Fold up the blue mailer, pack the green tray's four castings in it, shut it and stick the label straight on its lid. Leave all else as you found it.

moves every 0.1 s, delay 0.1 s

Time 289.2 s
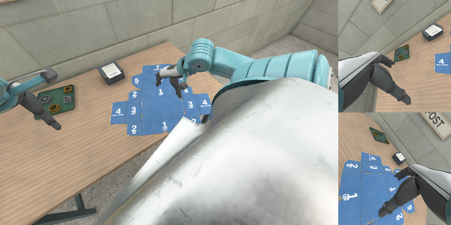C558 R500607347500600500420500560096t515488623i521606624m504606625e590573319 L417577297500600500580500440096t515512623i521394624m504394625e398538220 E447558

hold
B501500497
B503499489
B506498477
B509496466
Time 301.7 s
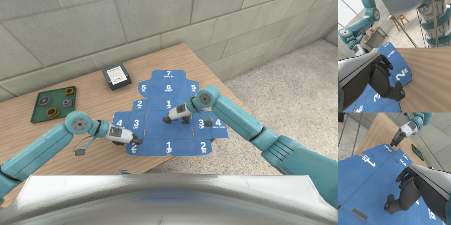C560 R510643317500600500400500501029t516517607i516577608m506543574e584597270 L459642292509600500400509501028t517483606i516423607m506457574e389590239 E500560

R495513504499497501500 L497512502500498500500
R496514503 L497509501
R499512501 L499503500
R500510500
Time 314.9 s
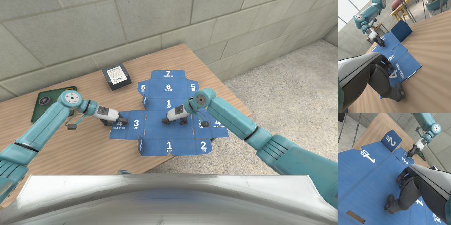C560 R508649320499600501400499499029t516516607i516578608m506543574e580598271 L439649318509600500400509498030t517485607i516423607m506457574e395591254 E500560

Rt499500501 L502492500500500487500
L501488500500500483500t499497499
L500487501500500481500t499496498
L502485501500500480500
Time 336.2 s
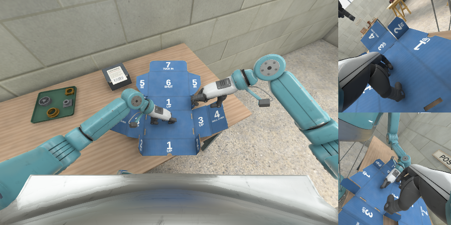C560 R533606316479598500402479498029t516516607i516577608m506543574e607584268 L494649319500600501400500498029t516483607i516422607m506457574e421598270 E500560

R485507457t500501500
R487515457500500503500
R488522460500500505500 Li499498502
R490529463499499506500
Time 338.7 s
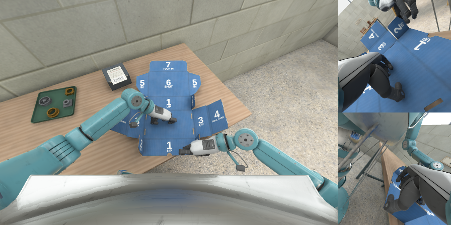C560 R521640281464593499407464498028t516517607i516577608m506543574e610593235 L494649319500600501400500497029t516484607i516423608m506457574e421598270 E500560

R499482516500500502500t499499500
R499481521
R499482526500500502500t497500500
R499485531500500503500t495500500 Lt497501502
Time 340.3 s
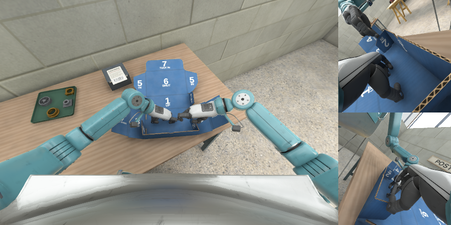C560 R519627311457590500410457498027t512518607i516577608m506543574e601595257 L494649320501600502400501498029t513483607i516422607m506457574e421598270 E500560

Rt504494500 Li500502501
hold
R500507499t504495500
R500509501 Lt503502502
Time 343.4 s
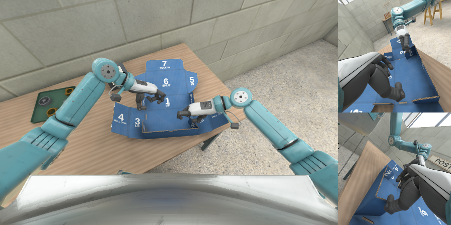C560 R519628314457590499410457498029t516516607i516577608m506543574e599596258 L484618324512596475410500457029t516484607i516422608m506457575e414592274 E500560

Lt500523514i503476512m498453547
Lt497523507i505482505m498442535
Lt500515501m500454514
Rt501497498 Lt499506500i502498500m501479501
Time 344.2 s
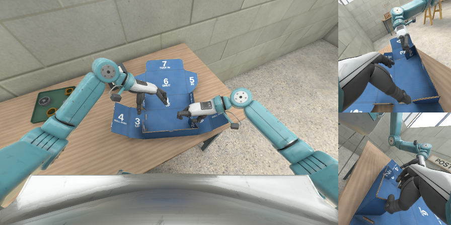C560 R519628314457590499410457498028t516517606i516577608m506543574e599596258 L484618324512596475410500457096t516512623i521394624m504394626e414592274 E500560

Rt501495499 L499501502499498499500t500489501i500506501m500506499
L498501504497494497500t500489501i500511501m500511500
L497502507496491495500t500488501i500512501m500512500
L496503508495488494500t500491501i500511500m500513501
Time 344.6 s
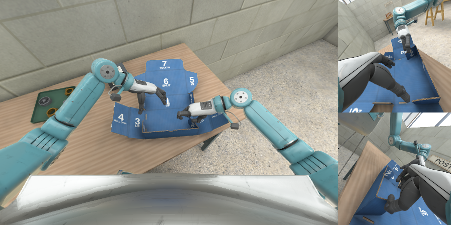C560 R519628314457590499410457499028t516517606i516577608m506543574e599596258 L483618325515595474411501454090t515505624i521401626m504400625e413593273 E500560

L495503509495486493500i500511500m500512500
Rt501495499 L495503509494485492500t499497498i500511500m500512500
L495503509494484491500t499493499i500511500m500512500
L495503510494484491500t500491500i500504500m500505500
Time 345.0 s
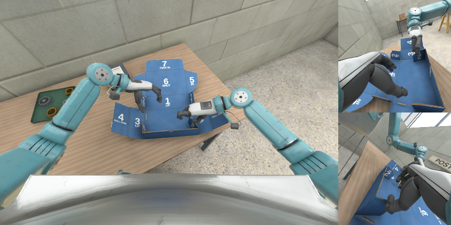C560 R519628314457590499410457498029t516517607i516577608m506543574e599596258 L482619328532590471424506435063t515495625i521417626m504417625e412596268 E500560

L494503510494484492500t500489500i500505500m500505500
L495504509494484492500t500497500
L495504508494484492500t501488498i500512498m500507498
L495504509494484492500t500498500i501501500m500501500
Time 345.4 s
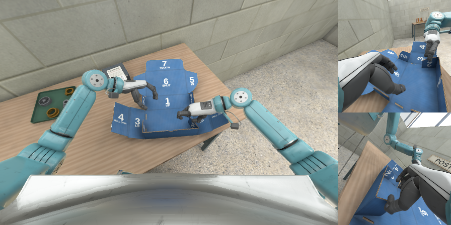C560 R519628314457590499410457498029t516516607i516577608m506543574e599596258 L480620332547584472440508420047t515485625i521423626m504423626e412598264 E500560

L495503509494485492500t500494500i500503500m500501500
L495504508494485492500t500502501i500495501m500497501
L495503508494484492500i500497500
L496503509494484491500
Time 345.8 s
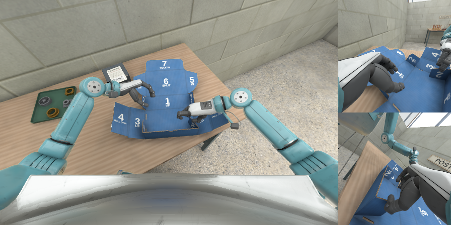C560 R519628314457590499410457498029t516516607i516577608m506543574e599596258 L479621336565573479463505407040t515481625i521426626m504424625e414602257 E500560

L496504508494484491500
L496504508494484492500
L496504508494484492500
L496504508494484492500
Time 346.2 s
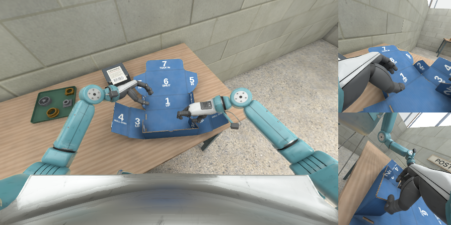C560 R519628314457590499410457498029t516516607i516577608m506543574e599596258 L477622340577563489486500401043t515482625i521424625m504423625e417604252 E500560

L496504508494484492500
L496503508494485492500
L496503508493485491500
Rt502496499 L496503508493484491500
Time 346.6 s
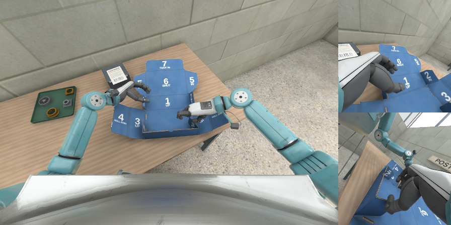C560 R519628314457590499410457498029t516516607i516577608m506543574e599596258 L476623343584554501506493400043t515482625i521424625m504423625e421607248 E500560

L496504507494484492500e510504490
L497504507494484492500e505503492
L497504507494485493500e504502494
L498503507495487493500e505502495
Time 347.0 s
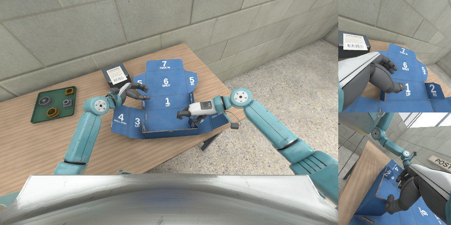C560 R519628314457590499410457498029t516516607i516577608m506543574e599596258 L474624347588544517527481406043t515482625i521424625m504423625e425608244 E500560

L498502506496489494500e505501496
L499502504496491495500e506502497
L499501503497494497500e505501498
L500501501499497499500
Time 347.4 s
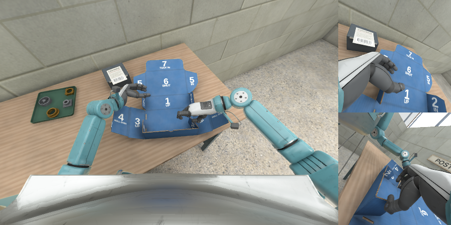C560 R519628314457590499410457498029t516516607i516577608m506543574e599595258 L473624350588537530541471413043t515482625i521424625m504423625e428609243 E500560

hold
hold
Rt501496500 L500500501
hold
hold
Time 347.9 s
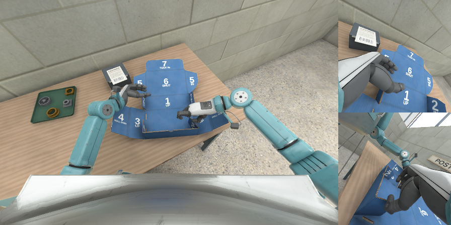C560 R519628314457590499410457498029t516517607i516577608m506543574e599596258 L473624350588536531542471414043t515482625i521424625m504423625e429609242 E500560

Rt501496499
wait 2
L506506498e496500499
Rt500496499 L510512495e494500497
L509511489e496500491
L506505485501500500500e499501485
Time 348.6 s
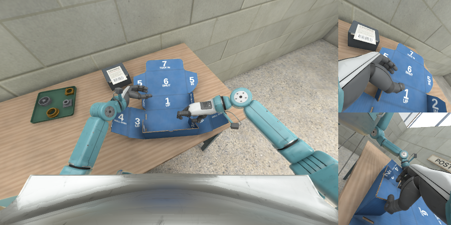C560 R519628314457590499410457498029t516517607i516577608m506543574e599596258 L475627349588536531542471414043t515482625i521424625m504423625e427609242 E500560

L506499482503501500500e501501481
L507495482504502500500e500501481
L507494481506504500500m500501500e492499483
L506496480507506499500e482497486
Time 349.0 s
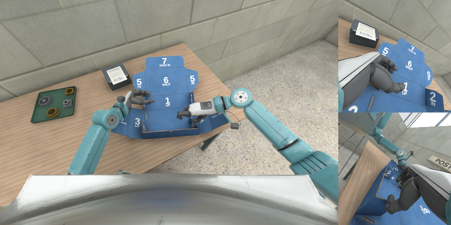C560 R519628314457590499410457499029t516517607i516577608m506543574e599596258 L479626341588535531541476412044t515482625i521424625m505422626e426609233 E500560

Rt501496499 L505499480508508498500
L505501479508510499500m499503499
L504504479508510499500
L503506479507511499500
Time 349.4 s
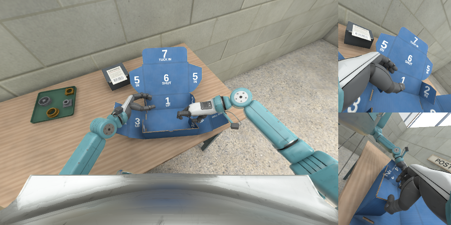C560 R519628314457590499410457499029t516517607i516577608m506543574e599596258 L481624333592531526531485406044t515482625i521424625m505422626e417607231 E500560

L503508479507511499500
L503511480508510500500m498503500
L501515483510508501500
L498517486511506502500e470471538
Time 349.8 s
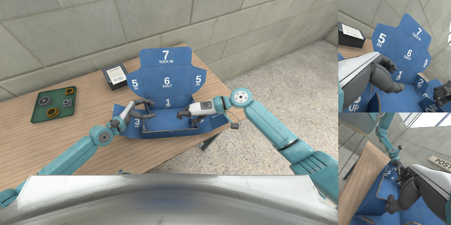C560 R519628314457590499410457498029t516517607i516577608m506543574e599596258 L483627324595528515515500401044t515482625i521424625m505423625e394594242 E500560

L496516488509504501500
L499514489506504500500
Rt502496500
Lm497502500
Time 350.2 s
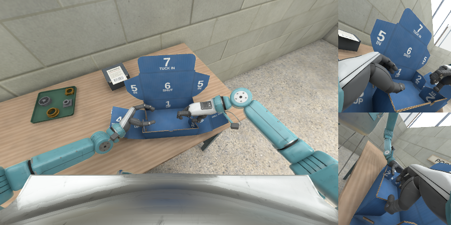C560 R519628314457590500410457498029t515517607i516577608m506543574e599596259 L482630319595527513509516402043t516482625i521424625m505424625e391590249 E500560

L499507500t499501499
L499507500497500500500
Rt502495499
Lm497501500
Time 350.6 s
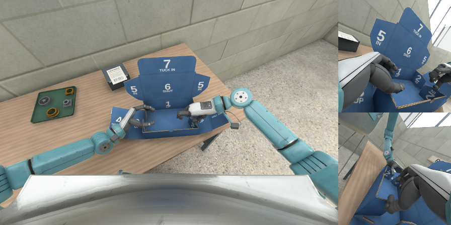C560 R519628314457590500410457498029t516517607i516577608m506543574e599596259 L482630319595528513509516402042t516482624i521424625m505425625e391590248 E500560

L499507499t499498500i500503500m498503500
L499508498t499496500m499502500
L499509498t500487498i500508499m500504499
L500510498t501479495i500513497m500508498
L500510498t500484496
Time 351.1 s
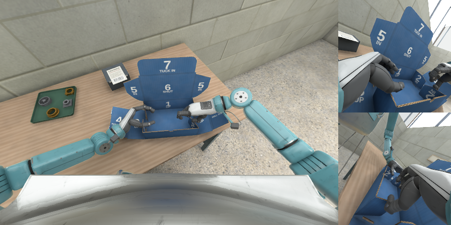C560 R519628314457590500410457498029t516516607i516577608m506543574e599596259 L482631319595528513509516402031t517474623i521430625m506427625e391590248 E500560

Lt498494499i500504499m498504499
Lt497505502i500497501m498500501
Lt497509503i500495502m498498501
Lt497509502i500495502
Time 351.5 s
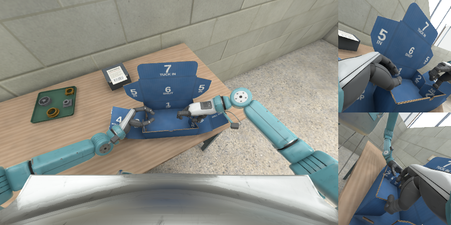C560 R519628314457590500410457498029t516516607i516577608m506543574e599596259 L482631319595528513509516402016t519465621i521436623m506431624e391590248 E500560

Lt497508501i500496501m498498500
L499508499t497507501i500497500
Li500497500
Rt502496499 Lt498505501
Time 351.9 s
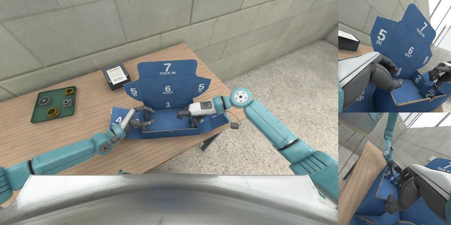C560 R519628314457590500410457498029t516516607i516577608m506543574e599596259 L482631319595528513509516402028t517472624i521430625m506428625e391590248 E500560

R500506498 Lt498505500
R500499497
R502490497 Li500499500
R507480500500499502500 Lm498500500
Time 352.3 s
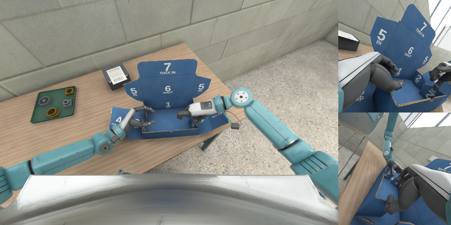C560 R519626313457590499410457498031t518515607i516577608m506543574e600595258 L482631319595528513509516402032t518476624i521429625m506428625e391590248 E500560

R514474504500498503500t499501499
R525473509499498503500t498502499
R533475513499497503500 Lt497503500
R535478514500497503500
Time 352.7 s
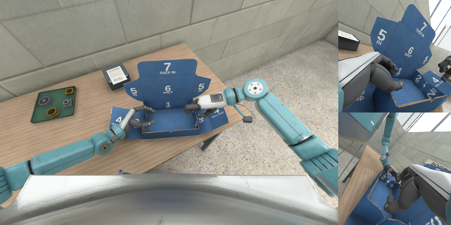C560 R529615316453588497412453496029t516516607i516577608m506543574e605590260 L482631319595528513509515402033t518476624i521428625m506428625e391590248 E500560

R532481513500497503500
R524485510500497502500
R515490507499498502500
R507495504
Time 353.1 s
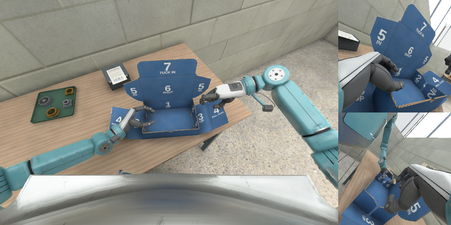C560 R539609320450587496414450492029t516517607i516577608m506543574e608587262 L482631319595528513509515402034t518477624i521428625m506427625e391590248 E500560

R502499502500500500500 Lt497501500
hold
hold
hold
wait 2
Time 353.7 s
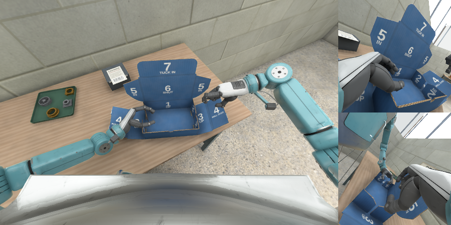C560 R540608320450587496414450492029t516517607i516577608m506543574e608586263 L482631319595528513509515402034t518477624i521428625m506427625e391590248 E500560

R499500500
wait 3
Rt500499501i500501502m500500501
Rt501495509i500508511m499501514
Rt503486516i502518517m498515536
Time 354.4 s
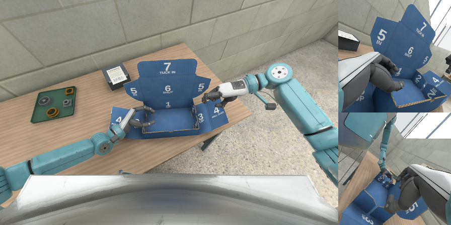C560 R540608320450587496414450492030t516516607i516578609m506543575e609586262 L482631319595528513509515402034t518477624i521428625m506427625e391590248 E500560

Rt499477515i503523513m498545547
Rt497478507i505517504m499554534
Rt499486501i504508500m500545515
Rt499494499m500525502
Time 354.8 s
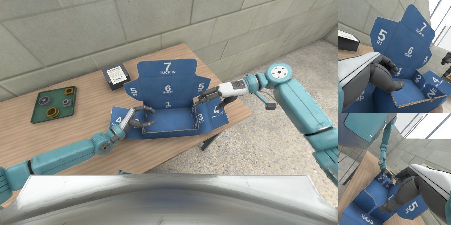C560 R540608320450587496414450492094t515490624i520603625m504595626e609586262 L482631319595528513509515402034t518477624i521428625m506427625e391590248 E500560

Ri501503499
R500501501t499502500i501500500m500501499
R507503503t500507501i500494500m500493499
R518505505500500501500t500512501i500489501m500488500
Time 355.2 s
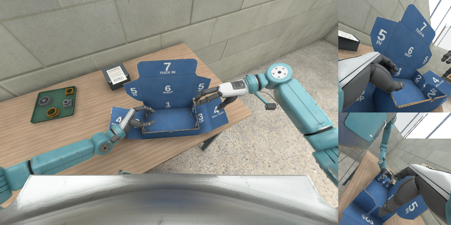C560 R541608320450587496414450492095t515492624i521602626m504602625e609586262 L482631319595528513509515402034t518477624i521428625m506427625e391590248 E500560

R532508507t500514501i500489500m500487500
R544511510499500502500t500512500i500489499m500487500
R551512512499500502500t500511500i500490500m500488500
R553513512500500502500t500512500i500489500m500488500
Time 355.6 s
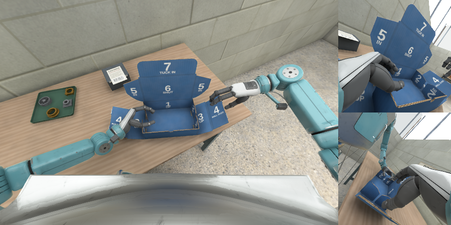C560 R555611323448585495415448493067t515506625i521588625m504587625e610585262 L482631319595528513509515402033t518476624i521428625m506427625e391590248 E500560

R547520510500500504500t500512500i500488500m500488500
R536530509499500506500t500510500i500488500m500488500
R518538506499500509500t500509500i500495500m500495500
R501542503499500511500t500502500i500495500m500496500
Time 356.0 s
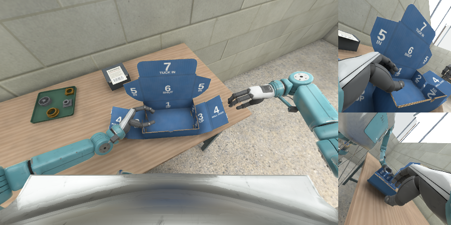C560 R573623327439579495421439493038t515520625i521573626m504572625e607583269 L482631319595528513509515402034t518477624i521428625m506427625e391590248 E500560

R484532500499500509500t500503500
R471513498i500497500
R466498497t500509498i500494499m500496499
R465491497t500501500i500499500m500500501
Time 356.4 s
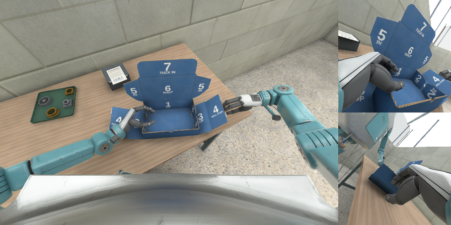C560 R562630326433574494426433494031t515524624i521569625m504570625e600588270 L482631319595528513509515402034t518477624i521428625m506427625e391590248 E500560

R465488498i500501500m500501500e501508486
R465488498
R465490498t500499500
R464492497m500501500
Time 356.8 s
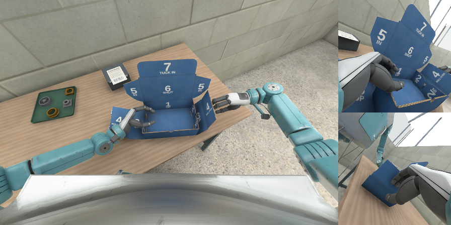C560 R548625325434575494426433494032t515523625i521570625m504570625e600592265 L482631319595528513509515402034t518477624i521428625m506427625e391590248 E500560

R465496498500500501500
R468501499500500502500m500502501
R473505500500500503500
R478508500m500500501
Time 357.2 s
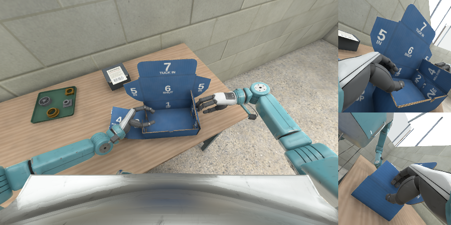C560 R535625324432573494427432494031t515523624i521569625m504571625e595595264 L482631319595528513509515402034t518477624i521428625m506427625e391590248 E500560

R484507500500500498500m500499500
R489506500500500492500m500501500
R492504500501500488500m500503501
R495504501501500488500m500505502
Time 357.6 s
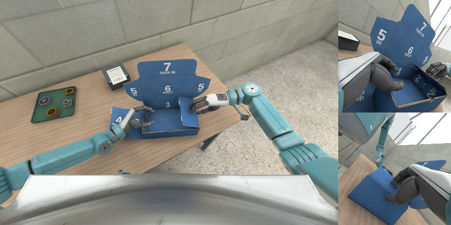C560 R530627324436577495423436494030t515524624i521570625m504567624e593596265 L482631319595528513509515402034t518477624i521428625m506427625e391590248 E500560

R496504500501500487500
R496504500501500484500m499504502
R495504500501500483500e509491507
R496505501501500484500
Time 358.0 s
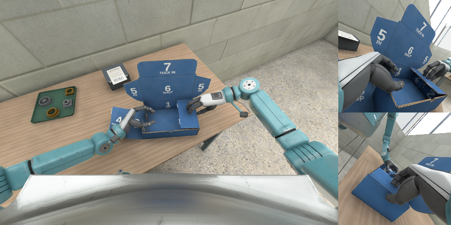C560 R529628324456590496411456492032t515523624i521570625m504571626e597593266 L482631319595528513509515402034t518476624i521428625m506427625e391590248 E500560

R497505501501500486500
R497505501501500486500
R496507500501500485500
R496509500501500482500m501500500
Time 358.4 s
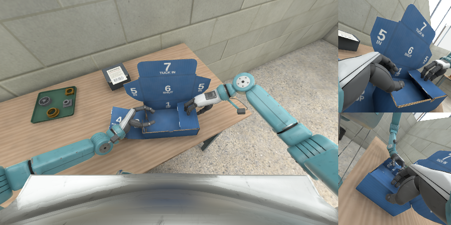C560 R528630324476597498403476492033t515523624i521570625m503572626e598590269 L482631319595528513509515402034t518476624i521428625m506427625e391590248 E500560

R496513500501499481500
R496516501501499482500m501499500
R497517501501500485500m500498500
R499514501501501488500
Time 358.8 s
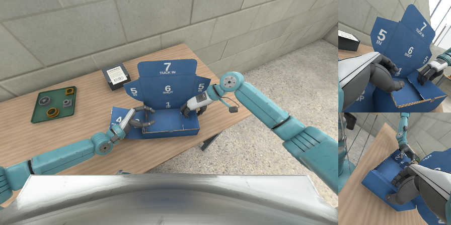C560 R527636324500600500400500491033t515523624i521571625m504572626e595589274 L482631319595528513509515402034t518476624i521428625m506427625e391590248 E500560

R500510500500500493500
R500505501500500497500m500498499
R500502501
hold
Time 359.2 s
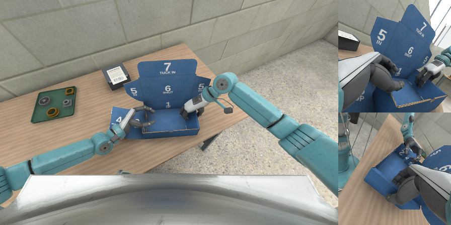C560 R527638324507600500401507492033t515523624i521571625m504571625e593589275 L482631319595528513509515402034t518476624i521428625m506427625e391590248 E500560

hold
R501500501t500505500m499500500
R502500501
R503500501t500501500
R503500501t501511497i500491498m501495498
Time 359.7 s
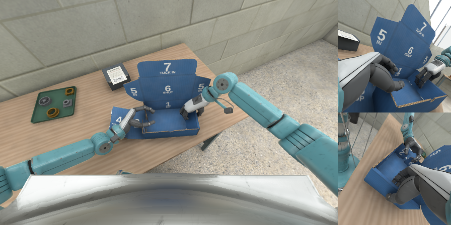C560 R528638324507600500401507492031t515526625i521571625m503572625e594589275 L482631319595528513509515402034t518476624i521428625m506427625e391590248 E500560

R503500501t502519494i500486497m501492498
Rt501514496i500489497m501494498
R501500501500500501500t501513496i499491498m500495499
R501500501500500502500t501513496i499490497
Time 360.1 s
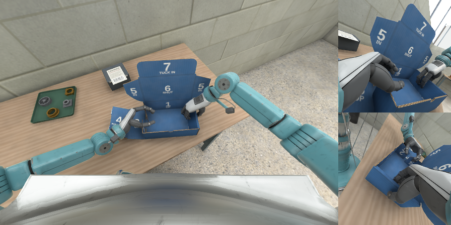C560 R529638324507600500401507492020t515532623i521566624m504567624e594589275 L482631319595528513509515402034t518477624i521428625m506427625e391590248 E500560

R502500501499500504500t501514496m500495499
R502500501499499507500t502515496i500489497m500495499
R503500501499500510500t502516495i500488497m500494499
R504501501499500512500t502517494i500487496m500493498
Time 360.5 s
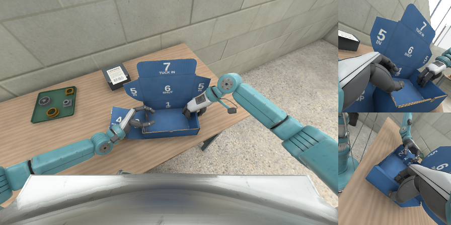C560 R530638324501600500400501491018t515533623i521566624m504566624e595589274 L482631319595528513509515402034t518477624i521428625m506427625e391590248 E500560

R504501501499500514500t502518494i499485496m500492498
R504501501499500514500t502518494i499484495m500491497
R504500501499500512500t502519493i499483494m500490496
R503500501499500510500t502519493i499481494m501489496
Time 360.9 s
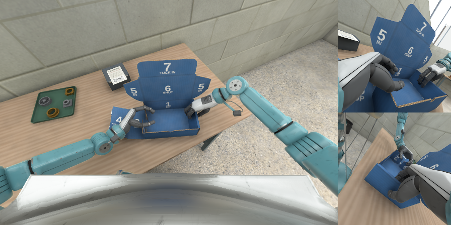C560 R530638324480598498402480491015t515536623i521566625m504566625e597591269 L482631319595528513509515402034t518476624i521428625m506427625e391590248 E500560

Rt502520492i499481493
hold
R499500501500500495500t503521491i499480492m500489495
R498500501501500488500t503522491m500489495
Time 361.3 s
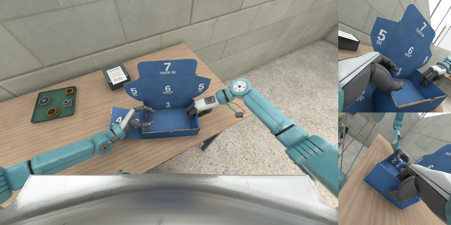C560 R531638324474597498404474492012t515537622i521563625m504564625e597591269 L482631319595528513509515402034t518476624i521428625m506427625e391590248 E500560

R497499500501500484500t503523491i500481493
R496500500501500482500
R496501500501500481500t503524489i500482493
R497503500502500481500
